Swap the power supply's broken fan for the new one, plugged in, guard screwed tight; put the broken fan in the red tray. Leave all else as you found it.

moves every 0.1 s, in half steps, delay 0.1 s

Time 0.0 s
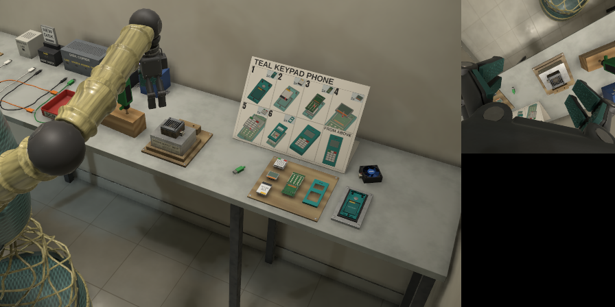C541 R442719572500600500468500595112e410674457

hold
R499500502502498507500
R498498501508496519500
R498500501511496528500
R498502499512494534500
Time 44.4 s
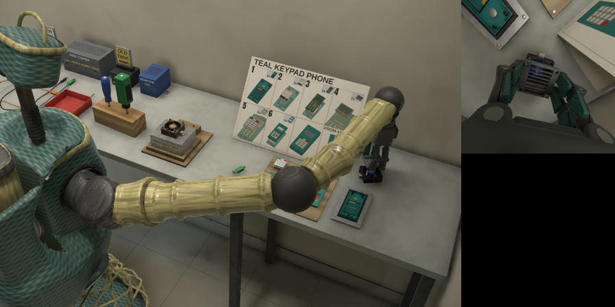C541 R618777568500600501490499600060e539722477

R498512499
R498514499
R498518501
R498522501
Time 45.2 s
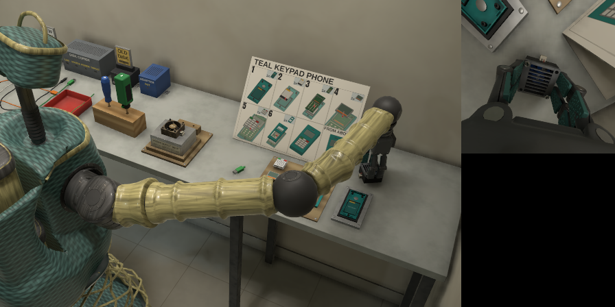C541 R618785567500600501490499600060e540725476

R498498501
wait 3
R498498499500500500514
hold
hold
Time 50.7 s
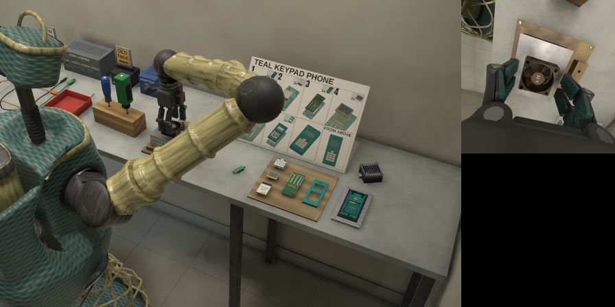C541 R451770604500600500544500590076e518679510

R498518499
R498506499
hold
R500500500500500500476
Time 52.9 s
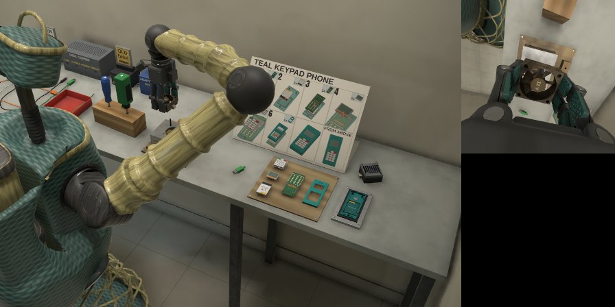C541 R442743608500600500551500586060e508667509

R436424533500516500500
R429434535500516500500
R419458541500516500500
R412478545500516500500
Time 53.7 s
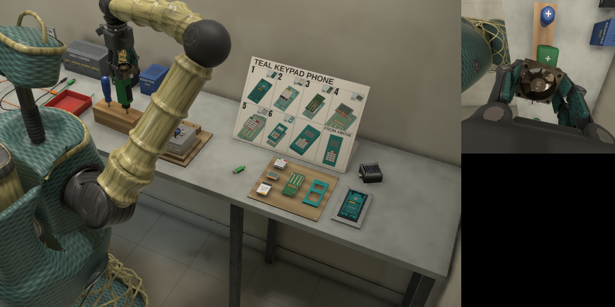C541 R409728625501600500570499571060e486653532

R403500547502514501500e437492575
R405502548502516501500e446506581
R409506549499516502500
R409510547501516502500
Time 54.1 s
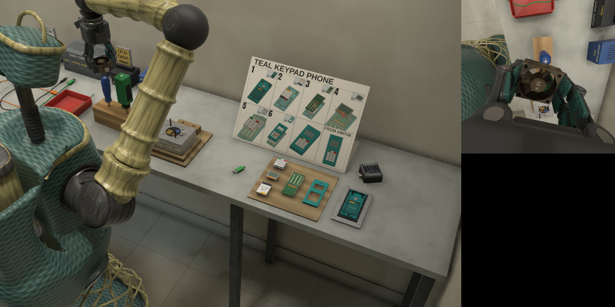C541 R386728637500600500579500562060e468652552

R407520546502516501500
R412532545502516501500e441520576
R421550541502516501500e453530577
R431568536501516502500e446524564
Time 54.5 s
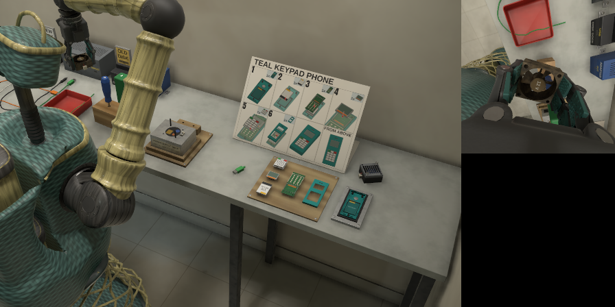C541 R368733645501600500585500553060e456653563

R441580528502516501500e443518551
R450588524502516501500e447518546
R459594524502514501500e449522545
R461594523502514501500e465538555
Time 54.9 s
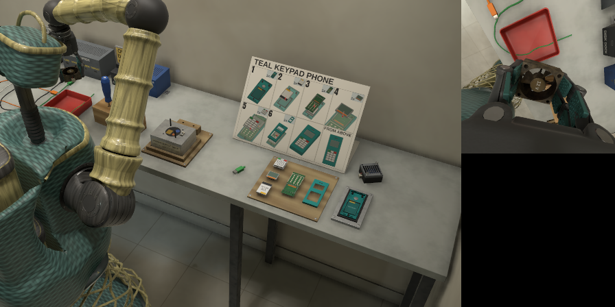C541 R354754653501600500591499541060e440659579

R458594520501516502500e477550564
R461590521501516502500e469544556
R468576519500512500500e472538544
R476556512500508500500e493544544
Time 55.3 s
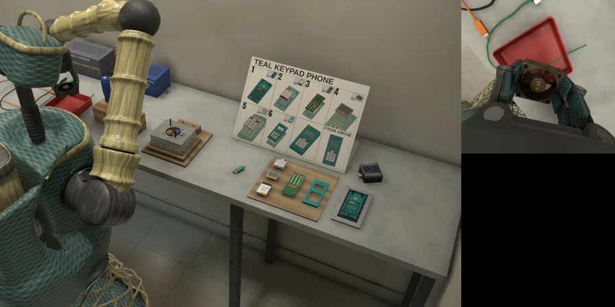C541 R345773657500600500595500530060e434669591

R488530507502504501500e507532529
hold
hold
hold
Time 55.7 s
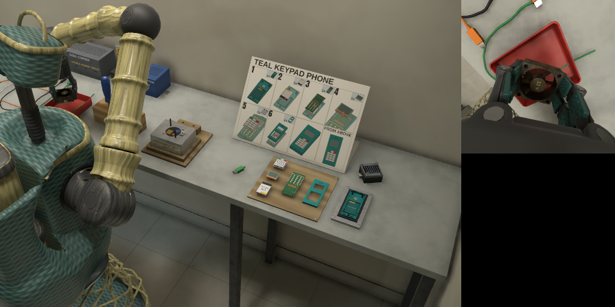C541 R344777658500600500596500529060e434673595

hold
hold
R501500498
R502502499
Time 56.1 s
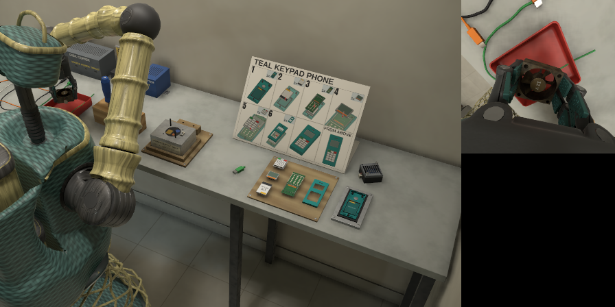C541 R344777658500600500596500529060e434673595

hold
hold
hold
R498518499
R500536500
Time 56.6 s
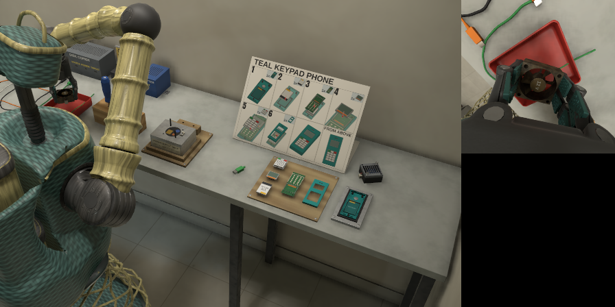C541 R344778658500600501596500529060e434673595

R500544500
R500540500
R501536498
R500532500500500500512
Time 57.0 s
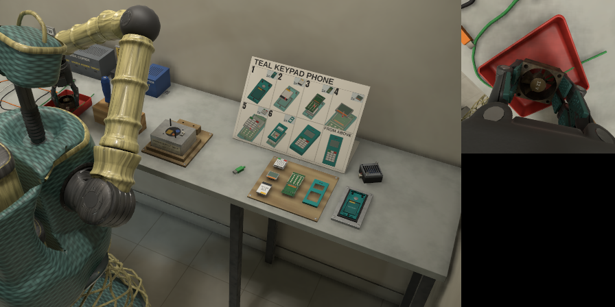C541 R344787658500600500596500529060e433677598

R500518500
hold
hold
R500500500
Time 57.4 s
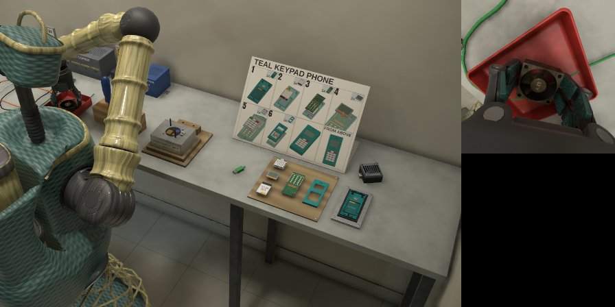C541 R344790658500600500596500529072e433678599

hold
hold
hold
R501466498
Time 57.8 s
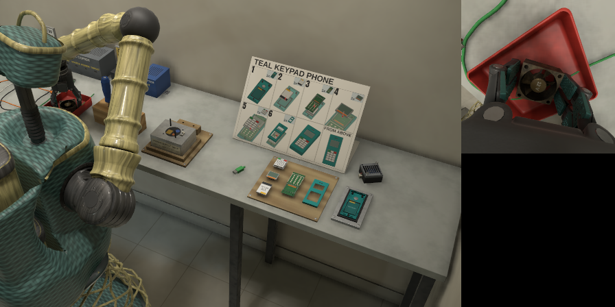C541 R344790658500600500596500529072e433678599

R502432499500502500500e511472474
R515410491500506500500e518460461
R529402485500512500500e532454450
R546388481500518500500e545446439
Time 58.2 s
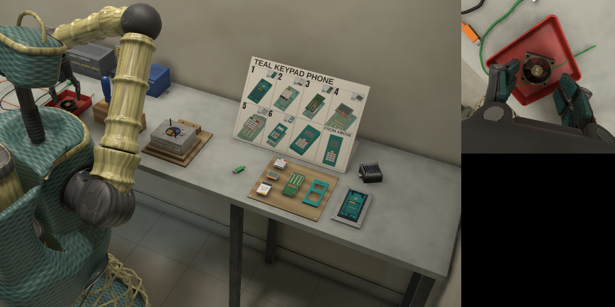C541 R347772656500600501597500524072e438669591

R557380473500520500500e550444428
R561376471498522499500e551446422
R564378469498522499503
R575390466498524499500
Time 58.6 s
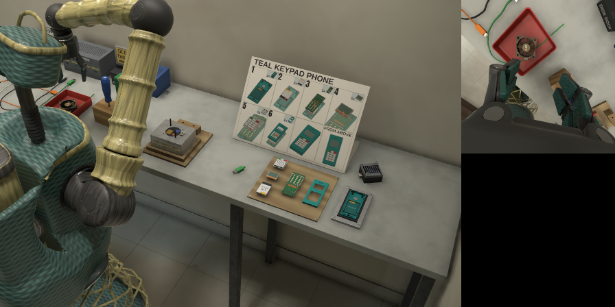C541 R359749651500600501599500510072e446660578

R592406458498524499500
R608432450498522499500
R620458444498522499500
R627478442499524498500
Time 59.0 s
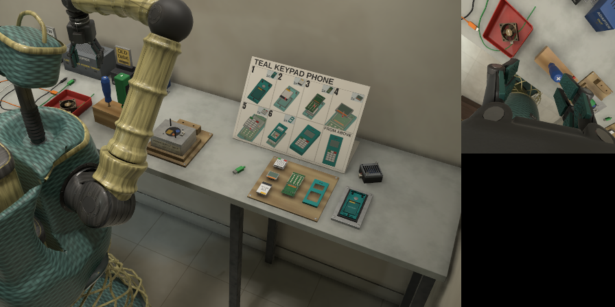C541 R380731641499600501600501493075e461652559

R629492441499524498500e580494399
R630500439498522499500e580502399
R632500439498522499500
R631502441499522498500
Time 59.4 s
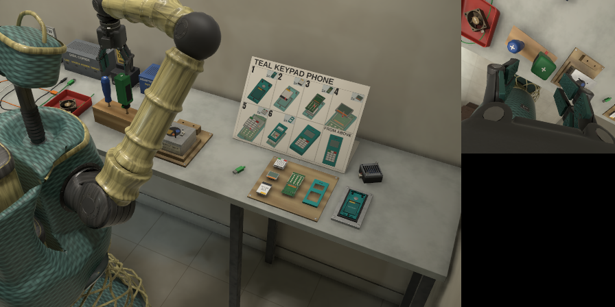C541 R411729626499600501596501474075e484652531

R629504441499522498500
R630508439499522498500
R632516439498524499500
R631522441498524499500
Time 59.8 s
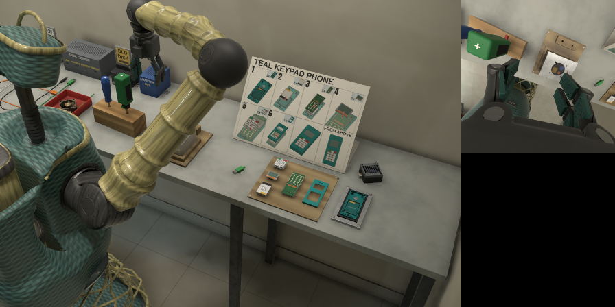C541 R436730614499600501592501460075e495656514

R629526441499522498500
R627528440499522498500
R627526440499522498503e551560408
R629528441499522498500e548566409
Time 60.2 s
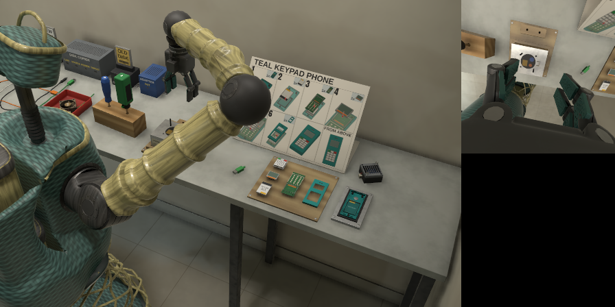C541 R468736599499600501582501443076e511670487

R629528441499524498500e542566412
R629528441499524498500
R627528442499522498500
R629528443499522498500
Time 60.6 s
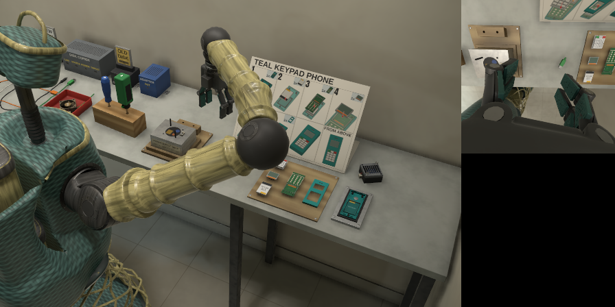C541 R492741587499600501572501431078e518682472

R629528441499522498500
R627528440499522498500e521576435
R627528442499524498500e519576443
R629528443499524498500e525592451
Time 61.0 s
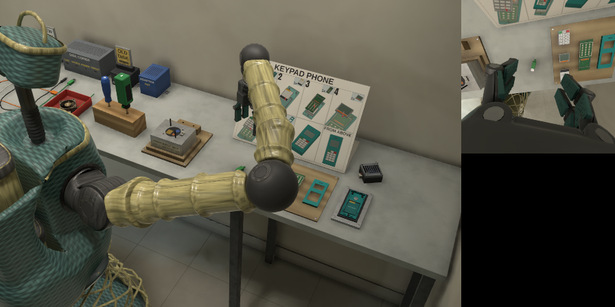C541 R524748572499600501558502418078e524703452

R629528443499522498500e523592459
R629530441499522498500e512574462
R627528440499522498500e506558469
R627526442497522497500e505548474
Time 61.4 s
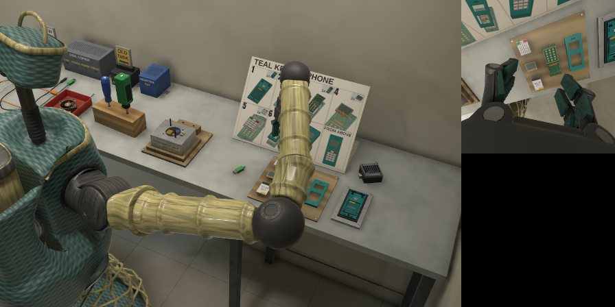C541 R548753561499600502545502411078e527717445

R629526443497524497500
R630528445499524498500
R630530451499522498503
R632534470499522498500
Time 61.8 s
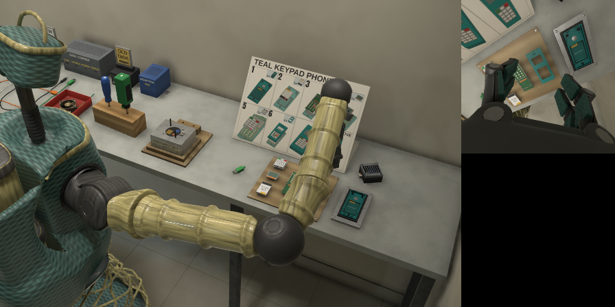C541 R580760547498600501527502404080e528727441

R632540495499520498500
R620544529497518495500
R606544561497514495500
R582540581499510496500
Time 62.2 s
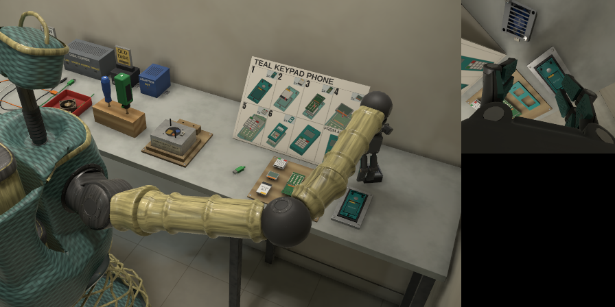C541 R604768549498600501515501401081e531721451

R559534590
R539524578500504494500
R527520563
R513512538
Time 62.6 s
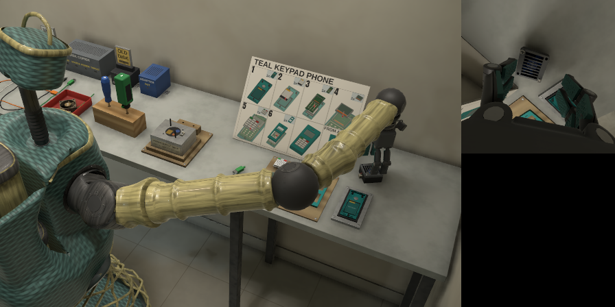C541 R618776566499600500511500401081e536713478

hold
R499502502
hold
R507508496
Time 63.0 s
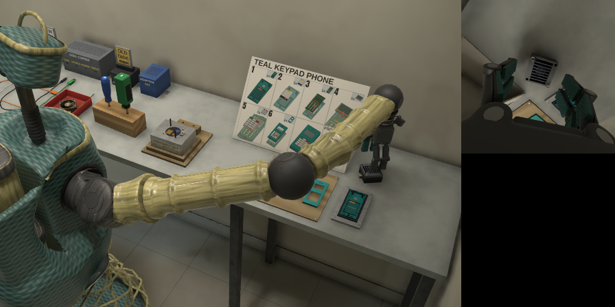C541 R617775569501600500511500401081e537714480

R509508490
R502512492
R494524498500502500500
R493538502
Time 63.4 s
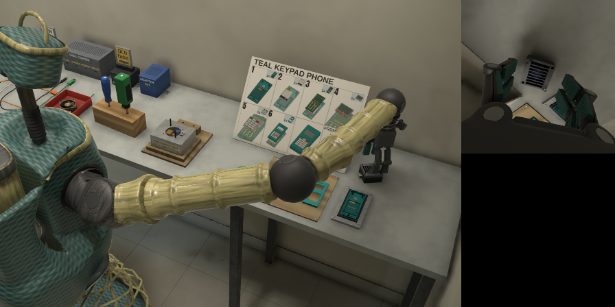C541 R619780567500600500510500400081e537715479

R495544505
R495544503500500500497
R496544501
R498534499
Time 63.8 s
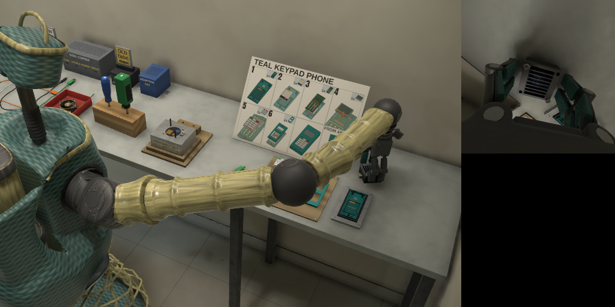C541 R618790568500600500510500400078e538718479

hold
R501504498
hold
R500500500500500500474
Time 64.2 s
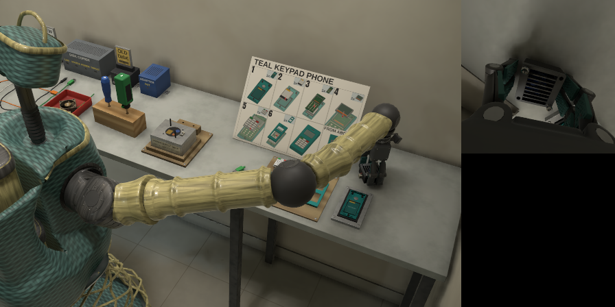C541 R618792568500600500510500400078e538719479

hold
hold
hold
hold
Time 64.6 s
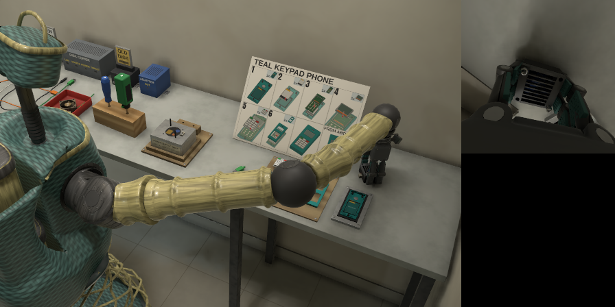C541 R618792568500600500510500400060e538719479

R498498499500500500491
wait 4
R498496501
R497494503
hold
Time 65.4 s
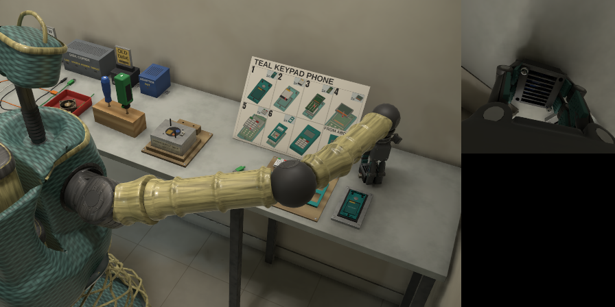C541 R618792568500600500510500400060e538719479

hold
hold
R495470495500498500500
R489440487500496500500
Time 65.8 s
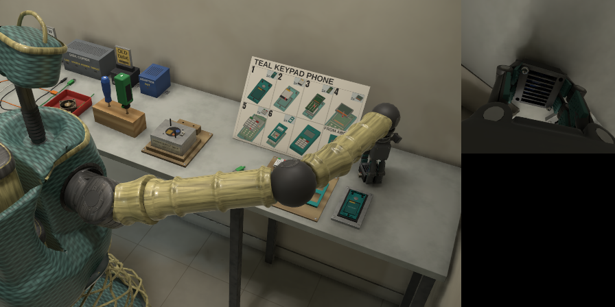C541 R618790568500600500510500401060e538718479

R476430467501492498500
R462436447500486500500
R452440432500482500500
R445442432499480502500
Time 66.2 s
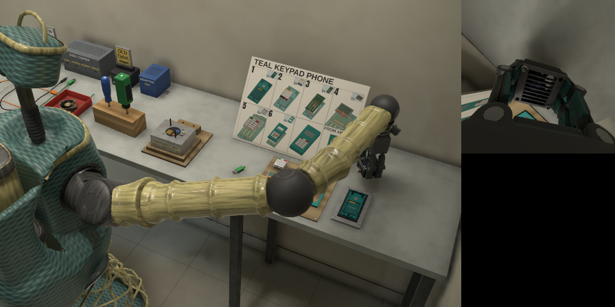C541 R611776557501600501520501402060e534717463

R433446439498474501500
R422448451498468501500
R407456469498462501500
R397464492498458501500
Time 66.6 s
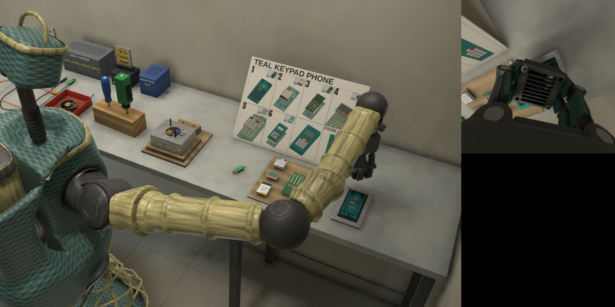C541 R595765546501600501542501409060e530724446

R393476515498454501500
R391486531498454501500
R390492542499454502500
R393494546499454502500e502506501
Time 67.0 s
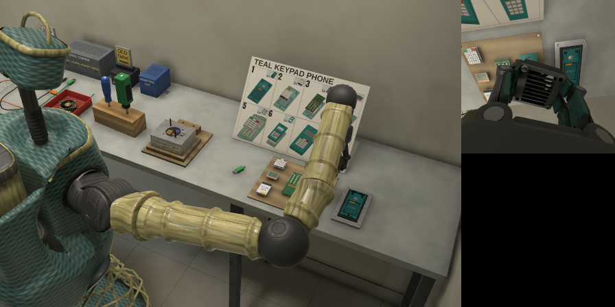C541 R576762550501600500567500426060e529726442

R395496547499454502500
R397500546499456502500
R400502544499456502500
R403502541501456502500
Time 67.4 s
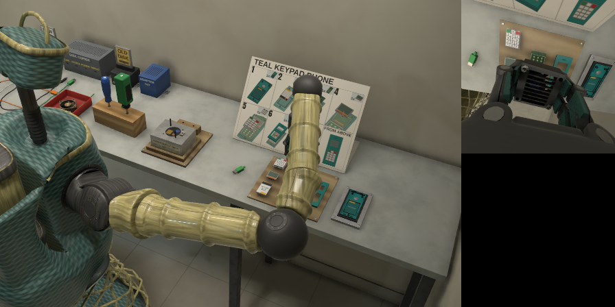C541 R550761561501600500590499456060e529722445

R405504539501454502500
R408504536501454502500
R405502539501456504500
R398498544499456502500
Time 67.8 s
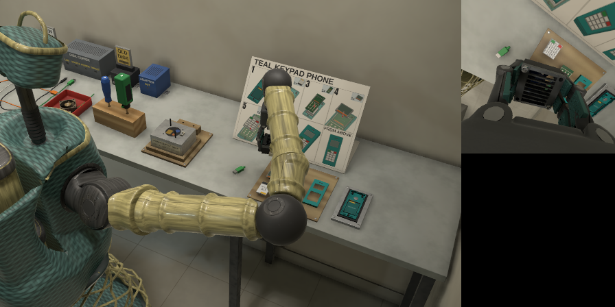C541 R529762570500600501599500488060e529715450

R395498545499454502500
R397498546499454502500
R402500543499456502500e501460558
R400500542501456502500e499460560
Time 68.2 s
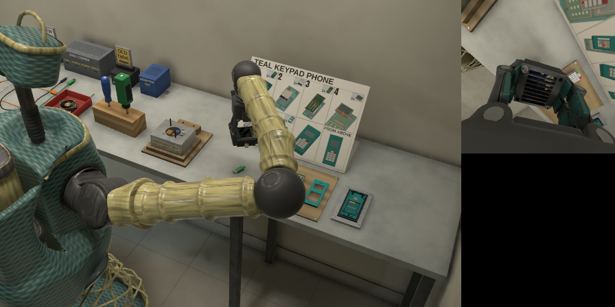C541 R510761578501600500598499518060e529707458

R398500544501454502500e496456563
R398498544499454502500
R398500544499456502500
R400500544501456502500
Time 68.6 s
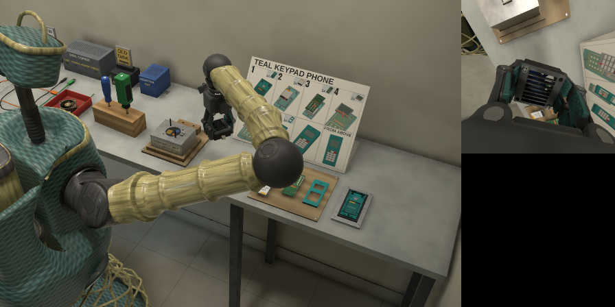C541 R486761589501600500585499553060e527694477

R398500542501454502500
R400500542499454502500
R400500544499456502500
R402500543501458502500
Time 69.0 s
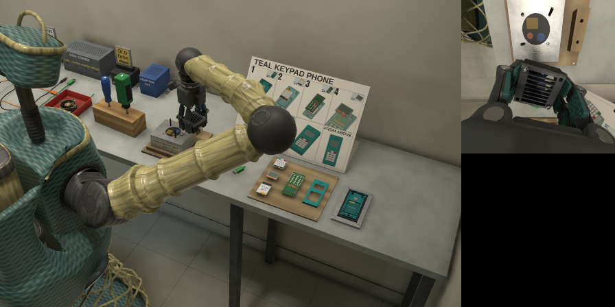C541 R464761598501600500562500578060e523684495

R417500534501464502500
R437500527499472502500
R467500516499484502500
R488500507
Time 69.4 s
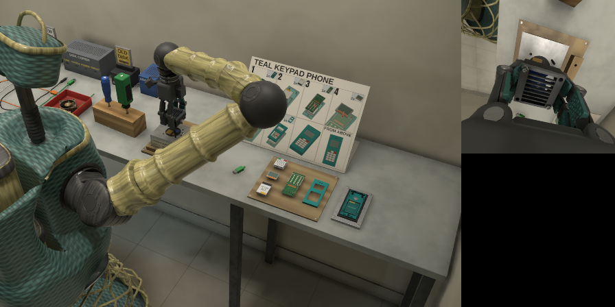C541 R451761604501600500545500589060e519680508

R498500499
hold
hold
hold
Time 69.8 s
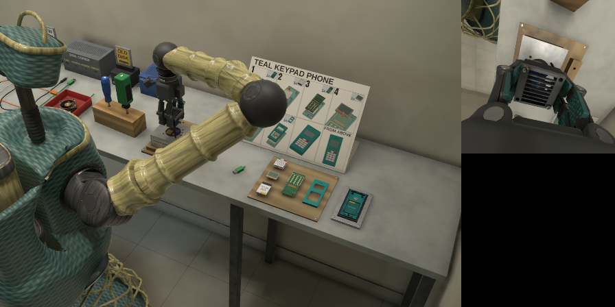C541 R451761604500600500544500590060e520680508

R500500500
R500502500
hold
hold
hold
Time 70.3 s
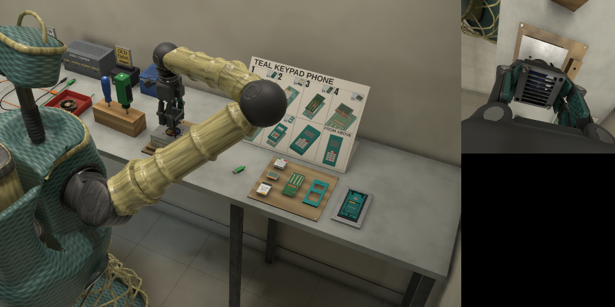C541 R451761604500600500544500590060e520680508

R498510499
R498520499
R500520500
R500514500
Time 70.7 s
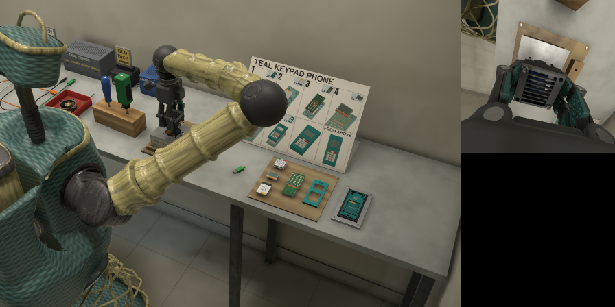C541 R451765604500600500545500590060e520681509

R498512499
R498512499
R500508500
hold
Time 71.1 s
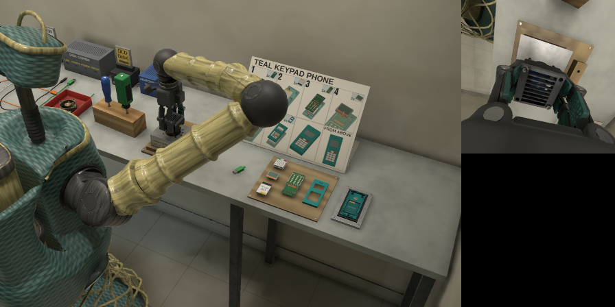C541 R451767603500600500545500590060e520682510

hold
hold
R499508502
R500516500
R498520499e509512506
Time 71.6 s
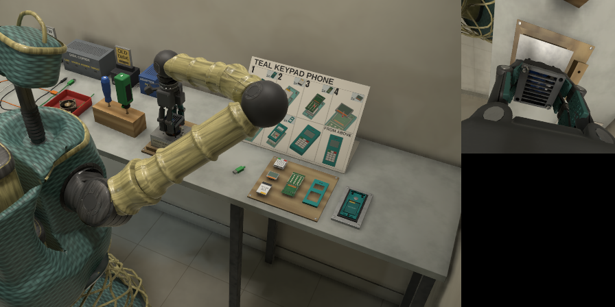C541 R451769604500600500545500590060e521683511

R498518499
R498516499
R498514499
R500514500
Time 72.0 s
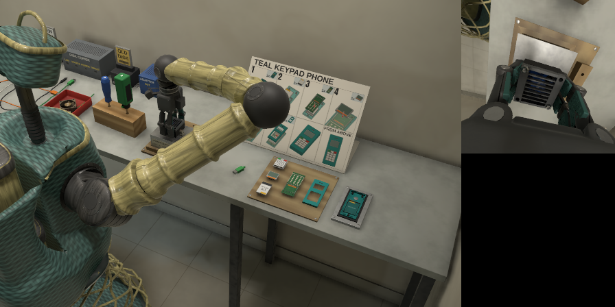C541 R451773603500600500545500590060e522684512

R500512500
R500508500
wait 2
R500504500500500500514
R500496500
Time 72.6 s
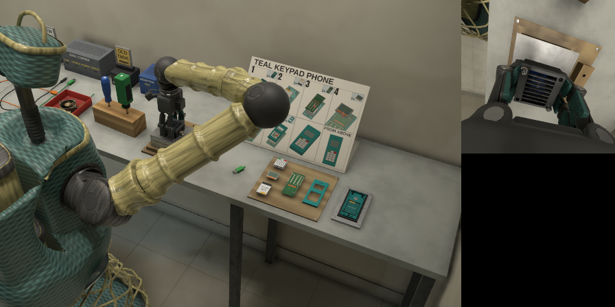C541 R451774603500600500545500590060e522685512

R500472500
R498444501
R488424505
R480412513
